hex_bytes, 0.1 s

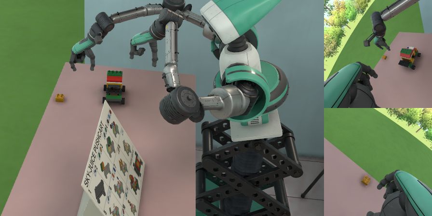R -234 1096 1846, 10 99 0, -99 10 -1, 36, tips 15 12 124, 15 82 125, 6 43 74, -10 40 66, -21 39 60. L 6 926 1649, 1 100 -1, 88 -1 -48, 53, tips 15 0 125, 15 -93 126, 6 -44 74, -10 -40 66, -22 -39 59. Base. Camera 1251, 5 57 82, 100 -8 0

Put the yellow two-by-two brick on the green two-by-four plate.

8328F189F7C57FA7FD9EA800800800800800800800800800800800800800800800800800800800800800713800800800800800800800800800800800800800800800800800800
